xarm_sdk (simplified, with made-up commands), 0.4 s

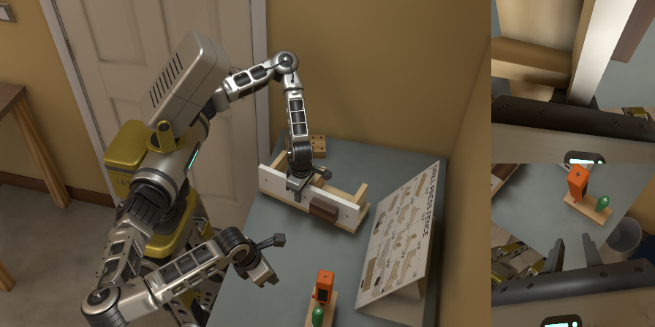R 395 -243 314, 30 30 -91, 71 -71 0, 31. L 375 202 87, 0 -1 -100, -28 -96 1, 18. Base. Camera 598 -909 1445, -24 65 -73, 96 29 -5
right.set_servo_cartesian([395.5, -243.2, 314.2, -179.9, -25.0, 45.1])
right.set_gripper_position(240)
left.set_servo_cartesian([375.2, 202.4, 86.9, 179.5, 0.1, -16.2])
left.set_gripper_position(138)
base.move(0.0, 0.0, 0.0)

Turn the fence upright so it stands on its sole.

right.set_servo_cartesian([394.9, -243.5, 314.3, -180.0, -25.1, 45.1])
left.set_servo_cartesian([375.7, 202.3, 71.1, 181.1, -0.7, -16.7])
left.set_gripper_position(0)
base.move(0.0, 0.1, 0.0)
